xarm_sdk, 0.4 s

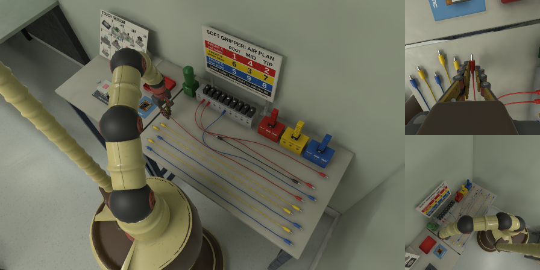R 383 548 904, 1 1 -100, 98 19 1, 12. Base. Camera 109 -364 2135, 24 47 -85, 81 -57 -9
arm.set_servo_cartesian([382.7, 547.5, 903.5, 179.5, -0.3, 100.7])
arm.set_gripper_position(77)
base.move(0.0, 0.0, 0.0)

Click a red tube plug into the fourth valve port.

arm.set_servo_cartesian([433.4, 541.1, 932.6, 179.7, -0.1, 65.0])
arm.set_gripper_position(0)
